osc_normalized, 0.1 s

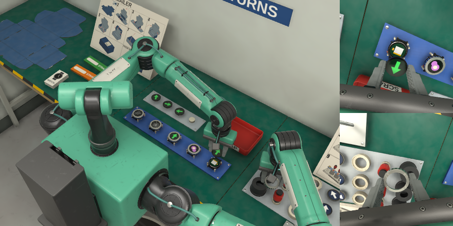R 398 -402 133, 0 0 -100, -34 94 0, 49. L 426 -170 81, 0 1 -100, -20 98 1, 42. Base. Camera -328 -562 1226, 52 42 -74, 62 -78 -2

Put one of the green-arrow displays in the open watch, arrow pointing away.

[0.000, 0.000, 0.000, 0.000, 0.000, 0.000, 0.29, -0.013, -0.003, -0.024, 0.000, 0.000, 0.000, 0.31, 0.000, 0.000, 0.000]
